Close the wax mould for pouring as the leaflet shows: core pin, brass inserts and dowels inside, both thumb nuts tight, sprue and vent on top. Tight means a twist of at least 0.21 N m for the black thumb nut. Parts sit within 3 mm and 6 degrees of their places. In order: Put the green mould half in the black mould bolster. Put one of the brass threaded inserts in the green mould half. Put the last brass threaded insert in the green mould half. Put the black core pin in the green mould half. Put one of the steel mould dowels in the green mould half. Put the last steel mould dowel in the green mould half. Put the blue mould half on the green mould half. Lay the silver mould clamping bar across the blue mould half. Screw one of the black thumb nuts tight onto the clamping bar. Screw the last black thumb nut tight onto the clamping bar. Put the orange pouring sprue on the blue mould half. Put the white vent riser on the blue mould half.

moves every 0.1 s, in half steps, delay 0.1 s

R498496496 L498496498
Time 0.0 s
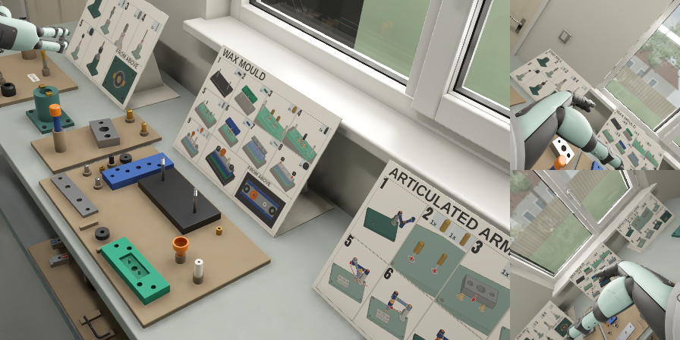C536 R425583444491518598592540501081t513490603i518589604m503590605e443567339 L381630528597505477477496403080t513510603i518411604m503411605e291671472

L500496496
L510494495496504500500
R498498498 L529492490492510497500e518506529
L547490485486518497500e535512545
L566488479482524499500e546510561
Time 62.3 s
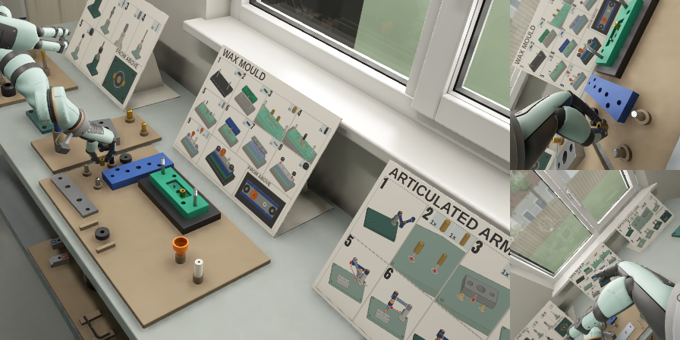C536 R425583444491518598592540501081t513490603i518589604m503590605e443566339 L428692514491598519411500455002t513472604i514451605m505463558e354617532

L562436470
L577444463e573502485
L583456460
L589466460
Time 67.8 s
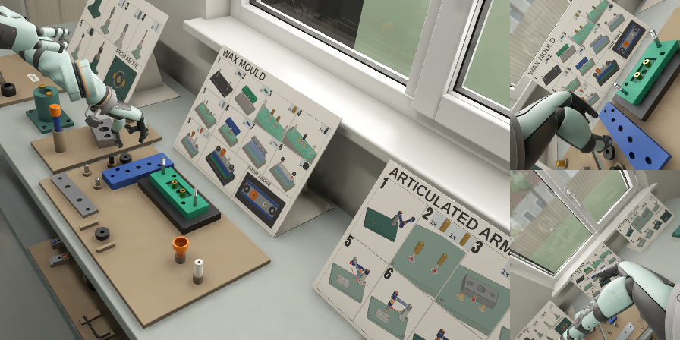C536 R425583444491518598592540501081t513490603i518589604m503590605e443566339 L440682516499600506414502449023t513485604i512436606m505463562e354615532

L448552532490496499500
L467540520
L483522507496498500500
L494508502
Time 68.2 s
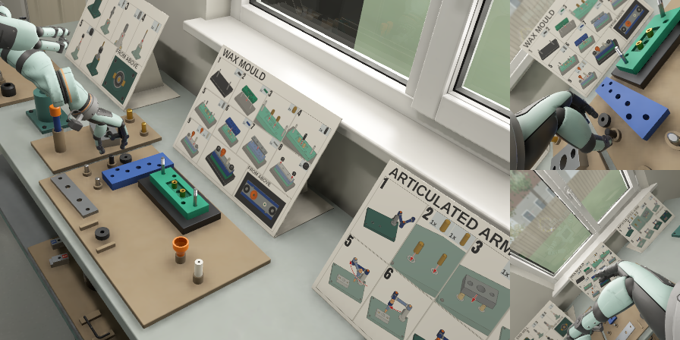C536 R425583444491518598592540501081t513490603i518589604m503590605e443566339 L431692522500600501415500447023t513485604i512436606m505463562e348615532

hold
hold
hold
hold
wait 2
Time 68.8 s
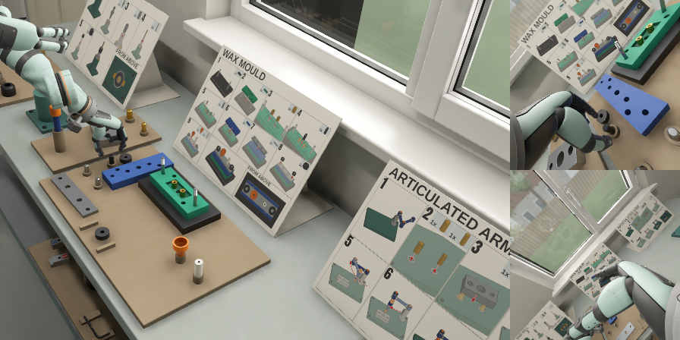C536 R425583444491518598592540501081t513490603i518589604m503590605e443566339 L431693523500600500415499447023t513485604i512436606m505463562e348615532

L498504496500502498500t500495500i500506500
L498512496e510506499
L498514498t500495500i500506500
L498510498t500496500i500507500
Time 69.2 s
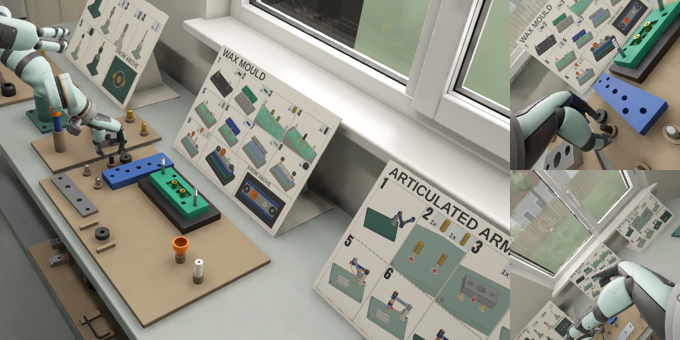C536 R425583444491518598592540501081t513490603i518589604m503590605e443566339 L431696523500600500415500448016t513481604i513441606m505463562e349616532

L498506498t500496500i500507500
Li501507500
Lt500496500i501507500
Lt500496500i501507500
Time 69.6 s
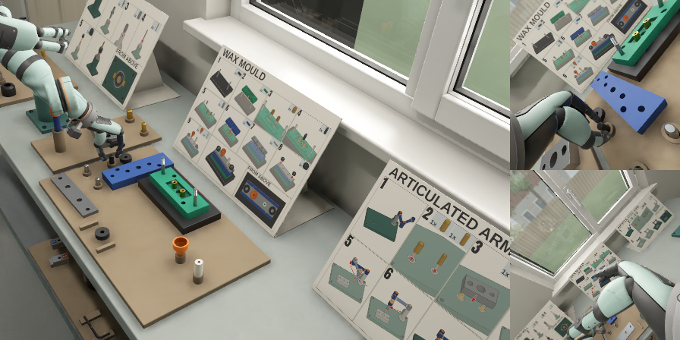C536 R425583444491518598592540501081t513490603i518589604m503590605e443566339 L431697523500600500415500448009t513477604i513449606m505463562e349617532

Lt500496500i501507500
Lt500496500i501507499
Lt500499500i501504499
Lt500495499i501507498m500500499
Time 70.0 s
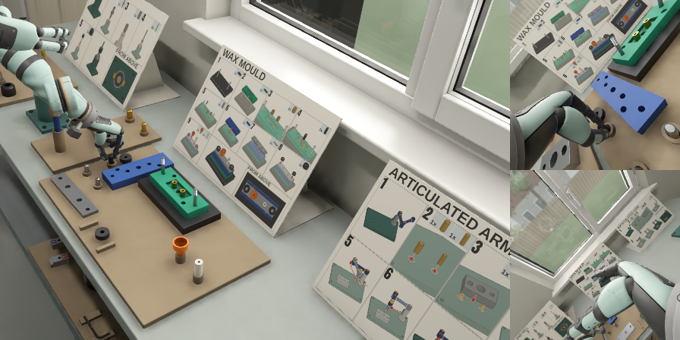C536 R425583444491518598592540501081t513490603i518589604m503590605e443566339 L431697523500600500415500448004t513475605i514454606m505463562e349617532

Lt500494498m500500497
Lt501492498i501508498
L498494496m500500497
L498488496m500500497
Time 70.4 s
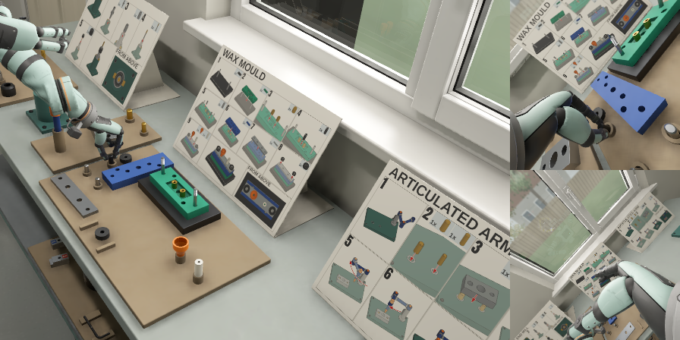C536 R425583444491518598592540501081t513490603i518589604m503590605e443566339 L431697523500600500415500448003t513474604i514454606m505463560e349617532

L500478496
L502466494
L511452483500504500500m500500498
L524442470502508500500
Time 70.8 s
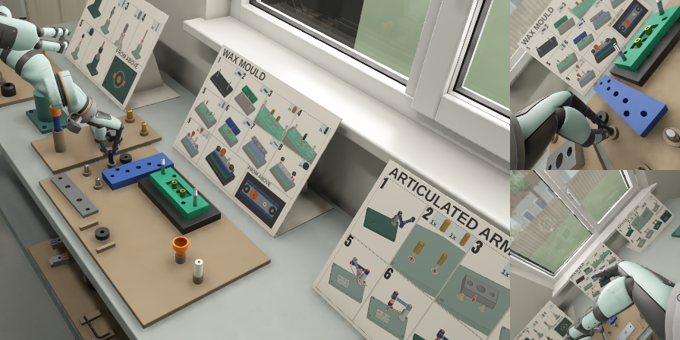C536 R425583444491518598592540501081t513490603i518589604m503590605e443566339 L431692522500600500415500448003t513475605i514455606m505463557e348614532

L540442453502510500500
L552448440500510500500
L561458432500512500500
L567468431500512500500
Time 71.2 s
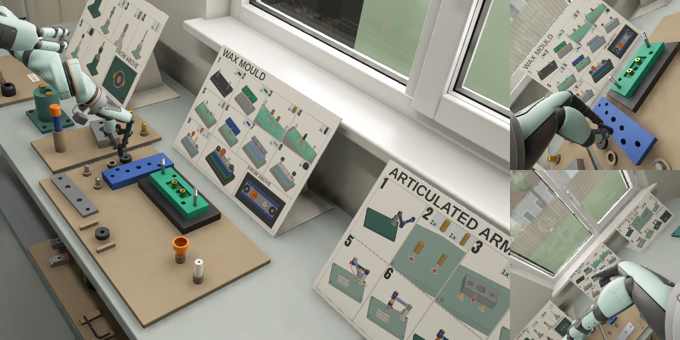C536 R425583444491518598592540501081t513490603i518589604m503590605e443566339 L443680509500600500410500456003t513475605i514455606m505463556e358615531

L571478431500512500500
L575486433500512500500
L578498441500512498500
L580508452500512498500e579526466
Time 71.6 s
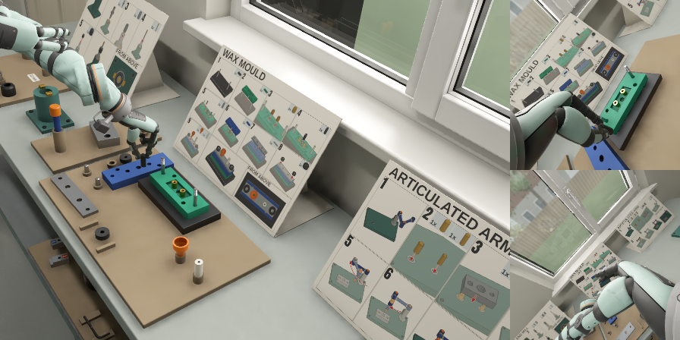C536 R425583444491518598592540501081t513490603i518589604m503590605e442566339 L460678496500600500407500464003t513475605i514455606m505463556e375621526

L575520467500512498500
L565526485500510498500
L544520497500506498500
L522512502
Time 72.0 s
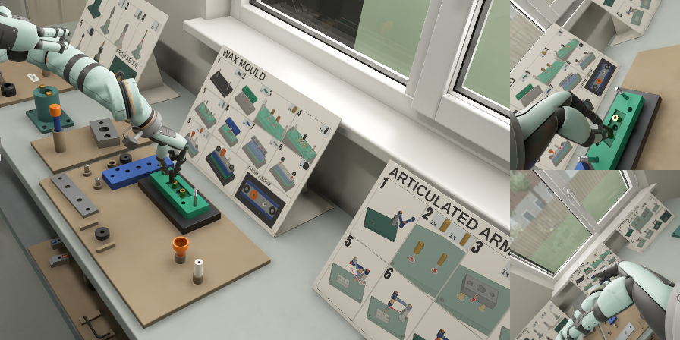C536 R425583444491518598592540501081t513490603i518589604m503590605e442566339 L474683491499600500404499471003t513475605i514455606m505463556e387626520

L506504502
L500500500500500498500
hold
hold
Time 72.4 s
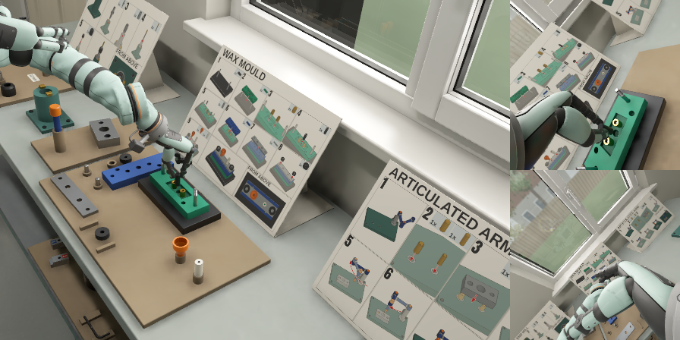C536 R425583444491518598592540501081t513490603i518589604m503590605e442566339 L475684492500600500404500471003t513475605i514455606m505463556e387627519

hold
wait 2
L500508502
L502520502498500502500
L502516500
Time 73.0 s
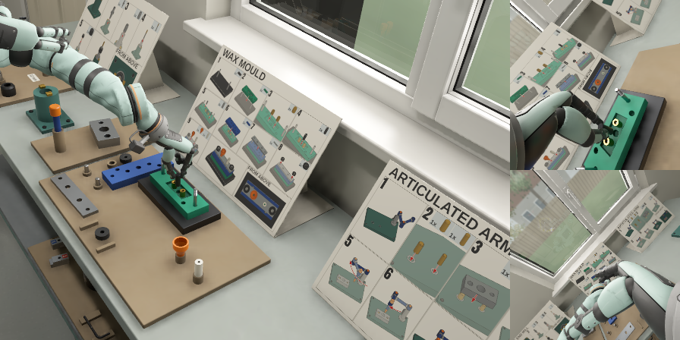C536 R425583444491518598592540501081t513490603i518589604m503590605e442566339 L476685492500600500404500471003t513475605i514455606m505463556e387627519

L500506498
L498502498
L498502498
L498502500
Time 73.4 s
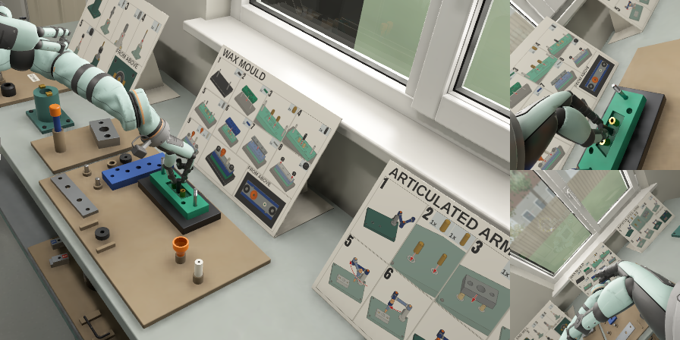C536 R425583444491518598592540501081t513490603i518589604m503590605e442566339 L476688492499600499404499471003t513475605i514455606m505463556e388629518

L498502500
L498502498
L498502498
L498500498
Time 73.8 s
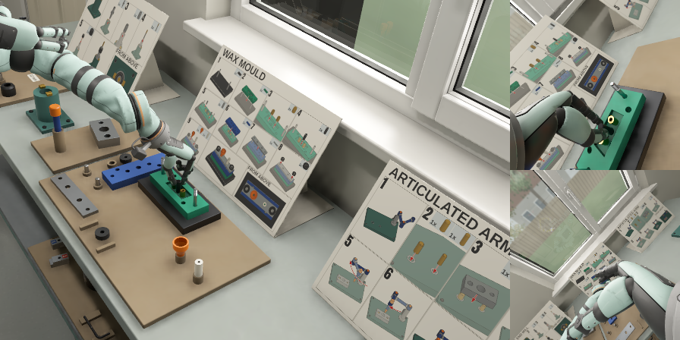C536 R425583444491518598592540501081t513490603i518589604m503590605e442566339 L476689492499600499404499471003t513475605i514455606m505463556e388630518

hold
hold
L498498498t502493498i500506498
L498500498
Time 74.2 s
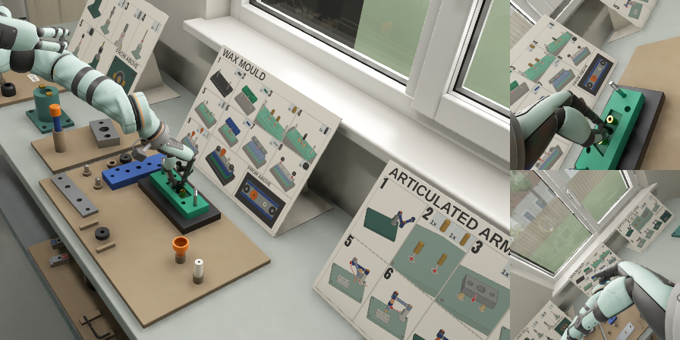C536 R425583444491518598592540501081t513490603i518589604m503590605e442566339 L476690492499600499404499471003t513475605i514455606m505463556e388630518

L498502498
hold
L498498498
hold
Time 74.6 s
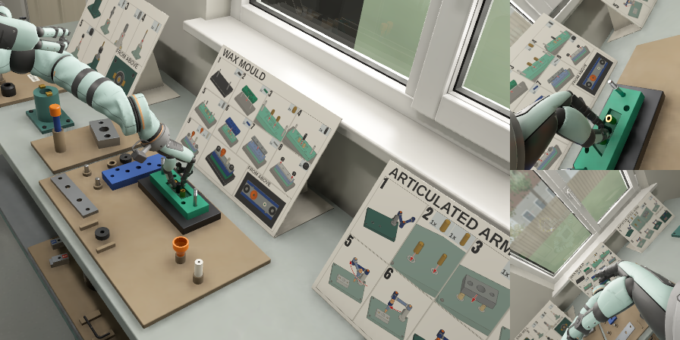C536 R425583444491518598592540501081t513490603i518589604m503590605e442566339 L476691492499600499404499471003t514475605i514456606m505463556e388631518

hold
L498494498t500494499i500504499
Lt500498500i500501500
L498494498t500501500i500499500
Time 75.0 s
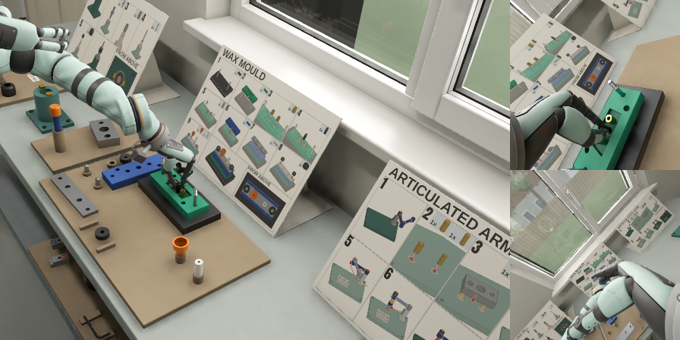C536 R425583444491518598592540501081t513490603i518589604m503590605e442566339 L476690492499600499404499471004t514476605i514455606m505463556e388631518

L498494498t500501500i500499500
L498490498t500502499i500498500
L494482498t500502500i499496501
L476468494t500505500i498489501m500500501
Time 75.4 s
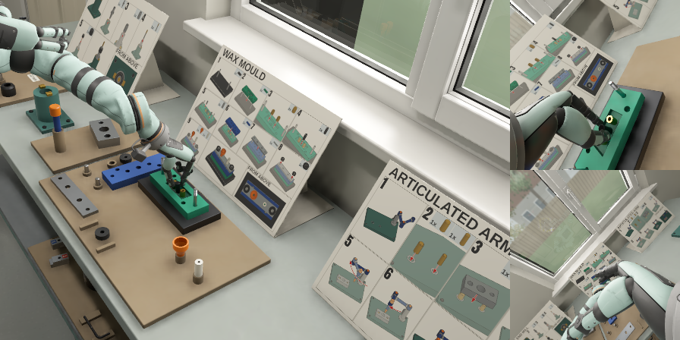C536 R425583444491518598592540501081t513490603i518589604m503590605e442566339 L476689492500600499404499471007t514479605i514455606m505463556e388630518

L454456493t500510499i499480498m500500504
L428460499t499511500i499481499m500500505
L407474507t499506500
L398488521t499500500i500496499m500500503
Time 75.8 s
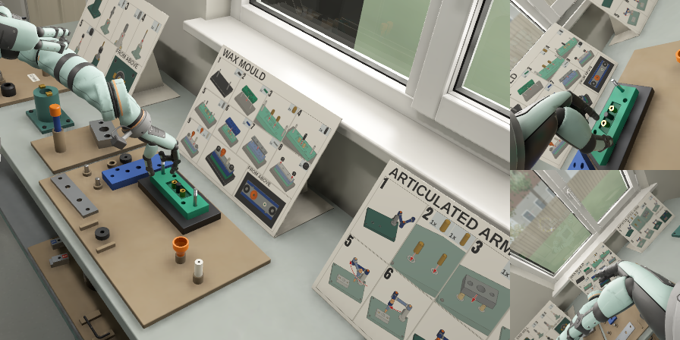C536 R425583444491518598592540501081t513490603i518589604m503590605e442566339 L461682492500600499404500471026t513489605i512436606m505463560e376624525

L397502533t499497500
L399512539t500496500
L401518543
L404524545502500500500
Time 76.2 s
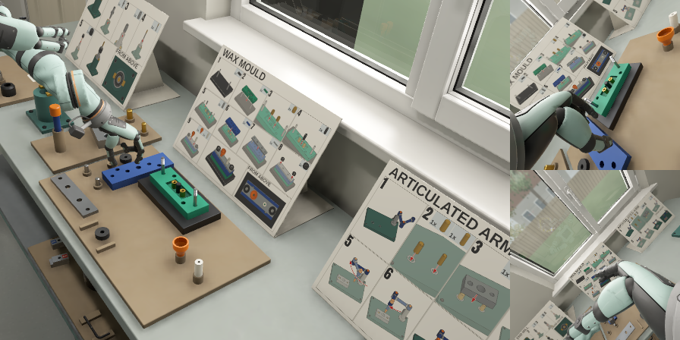C536 R425583444491518598592540501081t513490603i518589604m503590605e443566339 L440684501500600499404500471022t513485605i513437605m505463562e356617531

L408528546
L417534544
L427536539
L450528526
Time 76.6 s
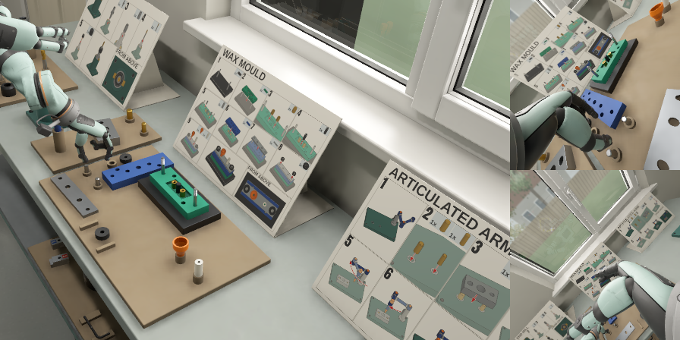C536 R425583444491518598592540501081t513490603i518589604m503590605e443566339 L423691510501600500404501471022t513484605i513437605m505463562e344611532

L475516512
L490506505
L496500500
L498498498
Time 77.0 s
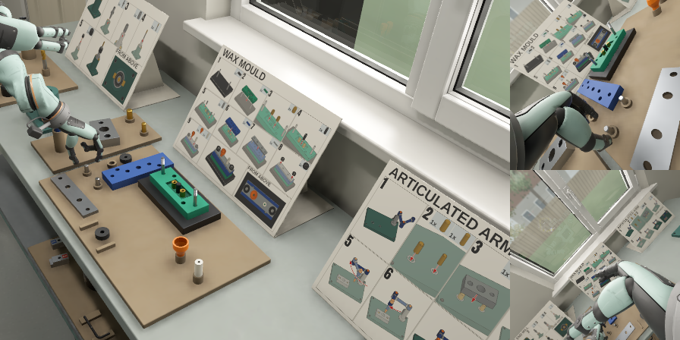C536 R425583444491518598592540501081t513490603i518589604m503590605e443566339 L418694513500600500404500471022t513484605i513437605m505463562e339609532

hold
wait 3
L498506496t500495500i500505500
L496514496
L496514496
